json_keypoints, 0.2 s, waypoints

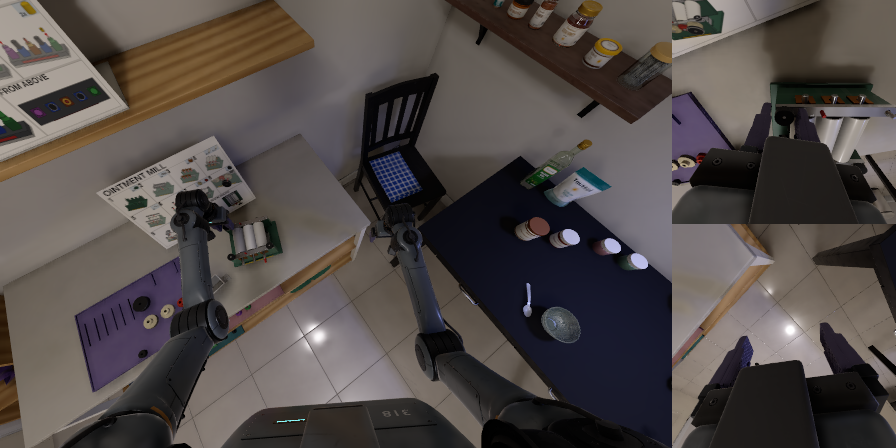R 468 -208 97, 0 0 -100, 0 -100 0, 94. L 545 405 109, 0 -1 -100, 7 -100 1, 34. Base. Camera 216 -3 920, 36 -2 -93, -6 -100 0
{"right": {"points": [468.4, -207.9, 217.4, 468.4, -150.9, 97.4, 468.4, -264.9, 97.4]}, "left": {"points": [545.8, 406.3, 229.5, 547.1, 377.8, 109.7, 543.3, 432.1, 109.2]}, "base": [0.0, 0.0, 0.000]}

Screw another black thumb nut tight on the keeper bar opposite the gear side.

{"right": {"points": [468.5, -207.9, 217.4, 468.5, -150.9, 97.4, 468.5, -264.9, 97.4]}, "left": {"points": [545.4, 405.3, 229.3, 560.0, 382.2, 109.4, 530.4, 427.9, 109.3]}, "base": [0.1, 0.1, 0.000]}
